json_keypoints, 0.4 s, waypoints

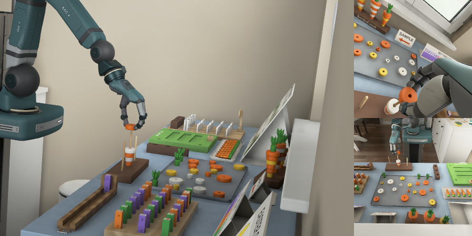R 489 -101 157, 3 8 -100, 92 -38 0, 30, tips 15 25 124, 24 69 125, 7 71 125. Base. Camera 1016 -1806 515, -22 96 -18, 97 24 10
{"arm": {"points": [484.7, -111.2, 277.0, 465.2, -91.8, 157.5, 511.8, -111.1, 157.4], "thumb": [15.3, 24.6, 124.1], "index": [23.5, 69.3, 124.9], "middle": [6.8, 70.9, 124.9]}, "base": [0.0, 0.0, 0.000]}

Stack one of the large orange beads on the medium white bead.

{"arm": {"points": [485.5, -111.8, 272.7, 472.7, -95.0, 153.2, 505.9, -108.7, 153.1], "thumb": [16.2, 37.0, 121.2], "index": [22.7, 63.1, 123.4], "middle": [6.6, 64.4, 123.1]}}
